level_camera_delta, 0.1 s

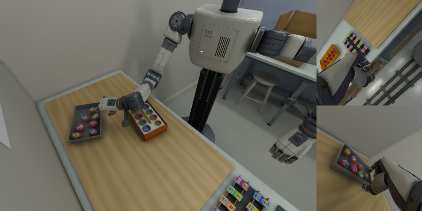R -270 585 517, -41 85 33, -91 -42 -6, 26, tips 15 19 124, 15 75 126, 6 44 74, -10 40 66, -21 39 60. L 491 549 294, 28 95 15, 83 -31 46, 18, tips 15 -30 124, 21 -63 126, 4 -63 125, -13 -64 122, -28 -66 109. Base. Camera 688, 1 71 70, 100 -2 0

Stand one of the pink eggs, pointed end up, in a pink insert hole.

R467503490476521497499t500500500i500500500m500500499r500500500l499500499 L500500500500500500501t500500500i500500500m500501500r500500500l500500500 B500500500
